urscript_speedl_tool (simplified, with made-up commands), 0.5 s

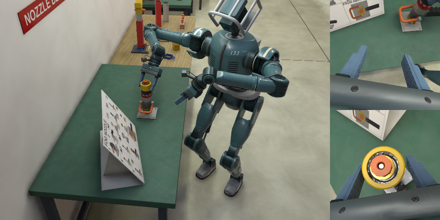R -115 927 1477, -34 77 -53, -85 0 53, 72. L 66 853 1251, -58 76 28, 43 -1 90, 62. Base. Camera 1114, -1 59 80, 100 1 0

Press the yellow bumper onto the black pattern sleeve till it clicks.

right: speedl(in_tool([0.076, 0.000, -0.119, 0.00, 0.00, 0.00]), a=5)
right: rq_move(88)
left: speedl(in_tool([0.000, 0.000, 0.000, 0.00, 0.00, 0.00]), a=5)
left: rq_move(112)
set_base([0.000, 0.000, 0.000])
